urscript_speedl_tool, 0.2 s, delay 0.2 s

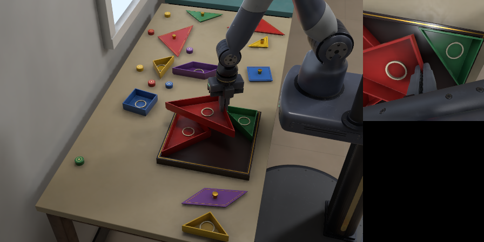R 126 981 1110, -2 100 0, 98 2 20, 3. Base. Camera 1075, -1 68 73, 100 2 0

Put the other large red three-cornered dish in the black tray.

speedl(in_tool([-0.195, -0.089, 0.023, 0.01, -0.02, -0.59]), a=5)
rq_move(255)
set_base([0.000, 0.000, 0.00])
